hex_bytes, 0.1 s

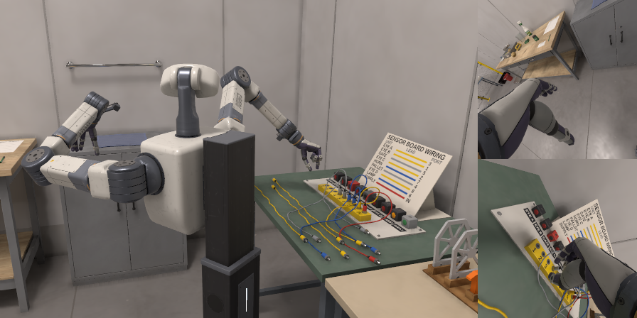R 340 570 1772, 23 93 -30, 88 -7 46, 11, tips 15 28 125, 15 66 125, 7 44 75, -10 40 66, -22 39 60. L -591 432 1554, 0 100 0, 80 0 -59, 96, tips 15 12 123, 21 -106 124, 4 -106 125, -13 -107 122, -28 -104 102. Base. Camera 710, 0 29 96, 100 0 0

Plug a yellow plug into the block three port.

8797837E680D8E9833E12800800800800800800800800800800800800800800800800800800800800800000800800800800800800800800800800800800800800800800800800
